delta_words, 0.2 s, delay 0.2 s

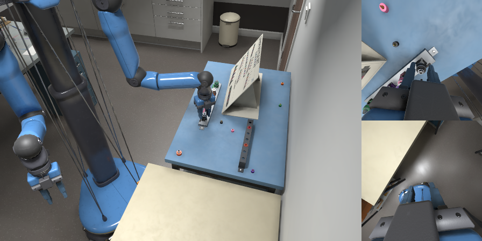R -469 839 480, 12 97 -22, -88 0 -47, 40. L 79 962 995, 0 100 0, -94 0 -34, 33. Base. Camera 1067, -3 71 71, 100 4 0

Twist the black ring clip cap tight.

R right 0 L right 0 ccw 52 B500500500
